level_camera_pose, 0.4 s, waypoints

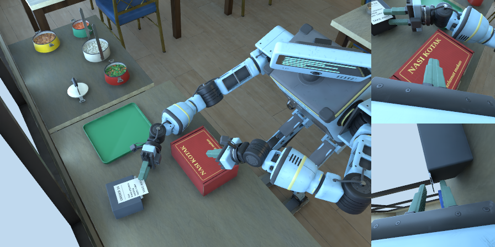R -192 1100 626, -24 9 -97, 1 100 9, 30. L 68 1018 682, -68 61 41, 51 0 86, 0. Base. Camera 1175, -2 78 63, 100 2 0
R452775406476509403501600509030 L517754421432561541551500586000 B500500500

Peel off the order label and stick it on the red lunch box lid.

R452775407477509403501600509030
